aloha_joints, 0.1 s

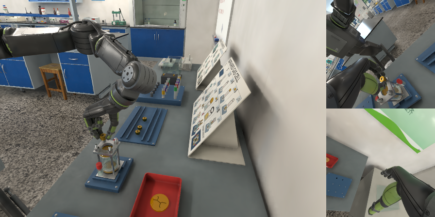R joints 117 37 -76 95 82 -98 56, 501 -149 423, 0 0 -100, 100 0 0, 96, tips 15 -12 123, 21 106 124, 4 106 125, -13 107 122, -28 104 102. L joints 96 42 -108 72 129 -109 -143, 436 273 133, -7 -12 -99, 98 16 -9, 13, tips 16 -32 124, 24 -60 126, 6 -60 126, -10 -43 56, -22 -42 51. Torso joints 450. Base. Camera 787 -55 467, -38 79 -48, 90 44 1
[1.670, 0.731, -1.877, 1.248, 2.245, -1.896, -2.491, 0.14, 0.016, -0.032, 0.124, 0.024, -0.060, 0.126, 0.006, -0.060, 0.126, -0.010, -0.043, 0.056, -0.022, -0.042, 0.051, 2.038, 0.644, -1.331, 1.652, 1.439, -1.712, 0.982, 1.00, 0.015, -0.012, 0.123, 0.021, 0.106, 0.124, 0.004, 0.106, 0.125, -0.013, 0.107, 0.122, -0.028, 0.104, 0.102, 0.450, 0.000, 0.000, 0.000]

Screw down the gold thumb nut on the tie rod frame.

[1.671, 0.729, -1.878, 1.248, 2.241, -1.896, -2.488, 0.22, 0.016, -0.028, 0.124, 0.024, -0.065, 0.126, 0.006, -0.065, 0.126, -0.010, -0.043, 0.056, -0.021, -0.042, 0.051, 2.039, 0.643, -1.331, 1.650, 1.439, -1.712, 0.981, 1.00, 0.015, -0.012, 0.123, 0.021, 0.106, 0.124, 0.004, 0.106, 0.125, -0.013, 0.107, 0.122, -0.028, 0.104, 0.102, 0.450, 0.000, 0.000, 0.000]
